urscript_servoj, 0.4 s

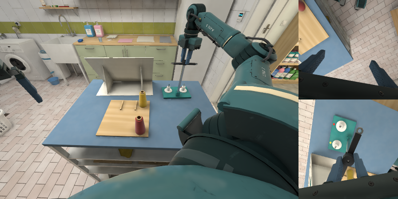R joints 114 82 -93 71 -94 110 91, 378 -614 269, 0 -1 -100, -97 23 -1, 27. L joints 116 22 -93 86 -67 98 -115, 460 69 318, 0 0 -100, 0 100 0, 110. Torso joints 434. Base. Head -44 42. Camera 90 -58 509, 54 -52 -67, -69 -72 0
servoj([1.9918, 1.4369, -1.6271, 1.2382, -1.6439, 1.9249, 1.5893]) # right
rq_move(193) # right
servoj([2.0208, 0.3891, -1.6298, 1.4981, -1.1626, 1.7115, -2.0148]) # left
rq_move(0) # left
set_torso([0.434])
set_base([0.000, 0.000, 0.0000])
set_head([-0.7660, 0.7309])

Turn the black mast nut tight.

servoj([1.9654, 1.4326, -1.6026, 1.2314, -1.6490, 1.9280, 2.5770]) # right
rq_move(255) # right
